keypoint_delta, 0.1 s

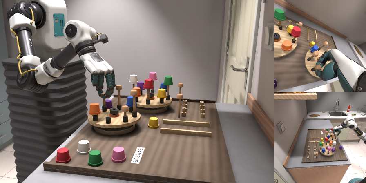R -109 245 872, 1 100 1, 75 0 -67, 12, tips 16 32 124, 24 59 125, 6 58 125, -10 43 56, -22 42 51. Base. Camera 350, 0 26 96, 100 0 0

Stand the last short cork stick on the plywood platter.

R497504502512500489495499504t501517495i498492497m500493497r500500500l500500500 B500500500
